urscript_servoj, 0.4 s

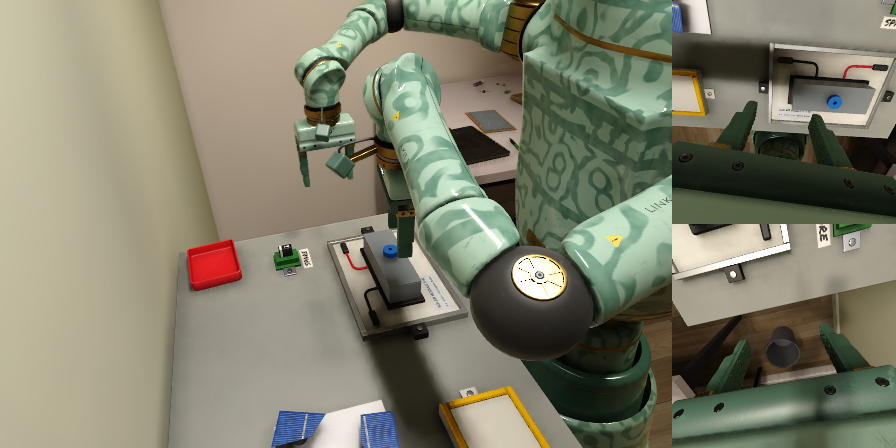R joints 104 57 -105 111 -120 94 -69, 463 -276 110, 0 0 -100, 100 7 0, 80. L joints 84 18 -71 112 134 -138 -42, 403 35 173, -1 0 -100, -9 -100 0, 61. Torso joints 288. Base. Camera 562 556 576, -11 -81 -57, -98 17 -6
servoj([1.8181, 0.9911, -1.8357, 1.9354, -2.0873, 1.6393, -1.1959]) # right
rq_move(70) # right
servoj([1.4701, 0.3108, -1.2439, 1.9516, 2.3430, -2.4120, -0.7341]) # left
rq_move(114) # left
set_torso([0.288])
set_base([0.000, 0.000, 0.0000])

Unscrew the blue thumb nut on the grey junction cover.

servoj([1.8170, 0.9893, -1.8362, 1.9299, -2.0844, 1.6390, -1.2011]) # right
rq_move(77) # right
servoj([1.3481, 0.1376, -1.2469, 1.8387, 2.2087, -2.4585, -1.5847]) # left
rq_move(141) # left
set_base([0.000, 0.000, 0.0005])
